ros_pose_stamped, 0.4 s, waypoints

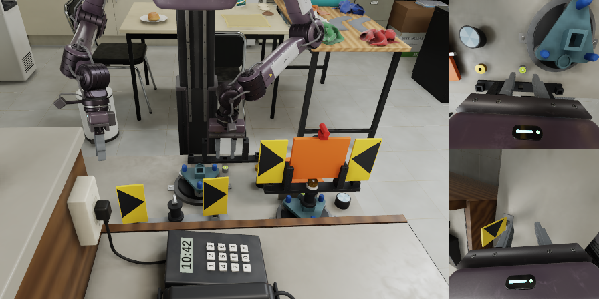R 377 -270 172, 34 0 -94, -89 -34 -32, 44. L 256 86 72, 6 -2 -100, -2 -100 2, 36. Base. Camera 1193 -2 764, -81 7 -58, 7 100 3
right_pose: {position: {x: 0.3768, y: -0.2696, z: 0.1719}, orientation: {x: -0.806, y: 0.567, z: -0.141, w: 0.099}}
right_gripper: {position: 0.0444}
left_pose: {position: {x: 0.2562, y: 0.0864, z: 0.0720}, orientation: {x: 0.999, y: -0.010, z: 0.028, w: 0.011}}
left_gripper: {position: 0.0358}
base: {forward: 0.0000, left: 0.0000, turn_left: 0.000}

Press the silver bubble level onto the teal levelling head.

right_pose: {position: {x: 0.3773, y: -0.2700, z: 0.1715}, orientation: {x: -0.806, y: 0.567, z: -0.141, w: 0.099}}
left_pose: {position: {x: 0.2556, y: 0.0884, z: 0.0569}, orientation: {x: 1.000, y: -0.002, z: -0.001, w: -0.002}}
base: {forward: 0.0002, left: -0.0001, turn_left: 0.000}
